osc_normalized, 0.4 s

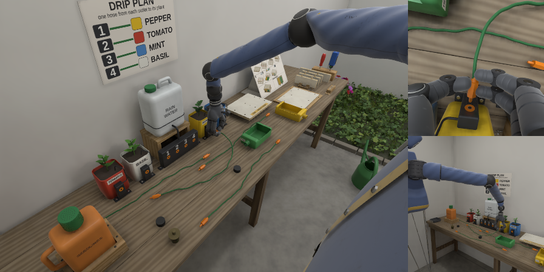R 884 -404 810, -10 -1 -99, -23 97 1, 4, tips 0 -19 158, 15 6 161, -15 9 161. Base. Camera 165 292 1566, 61 -51 -61, -65 -76 -2

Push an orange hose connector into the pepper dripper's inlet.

[-0.002, 0.000, -0.042, 0.001, 0.003, 0.012, 1.00, 0.000, 0.000, 0.000, 0.000, 0.000, 0.000, 0.000, 0.000, 0.000, 0.000, 0.000, 0.000]
